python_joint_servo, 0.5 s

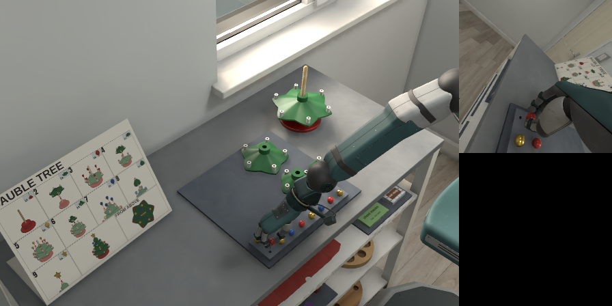R joints -55 29 104 9 -11, 393 496 63, 11 -5 -99, 43 90 0, 10, tips 16 34 124, 24 59 125, 6 58 125. Torso joints 585. Camera -146 1190 1195, 52 -52 -68, -71 -71 0
arm.servo_j([-0.966, 0.509, 1.815, 0.158, -0.199])
arm.gripper.move(0.010)
arm.move_thumb(0.016, 0.034, 0.124)
arm.move_index(0.024, 0.059, 0.125)
arm.move_middle(0.006, 0.058, 0.125)
torso.move(0.585)

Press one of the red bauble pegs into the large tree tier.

arm.servo_j([-0.804, 0.324, 1.991, 0.172, -0.201])
arm.gripper.move(0.000)
arm.move_thumb(0.017, 0.052, 0.118)
arm.move_index(0.022, 0.049, 0.122)
arm.move_middle(0.006, 0.049, 0.121)
